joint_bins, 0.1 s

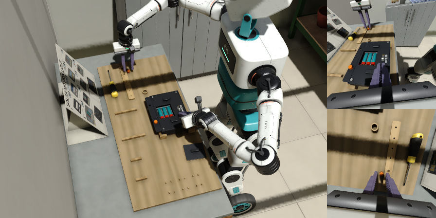R joints 89 46 -98 78 -89 81 -62, 542 -311 908, 0 0 -100, 100 7 0, 31. L joints 74 70 -101 136 -105 28 -11, 344 75 933, 21 -73 -65, -96 -27 -1, 4. Torso joints 394. Base. Camera 665 1165 2312, -13 -63 -76, -98 20 0

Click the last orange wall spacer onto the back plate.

127 127 128 127 127 127 128 61 128 128 128 128 128 128 128 14 128 128 128 128
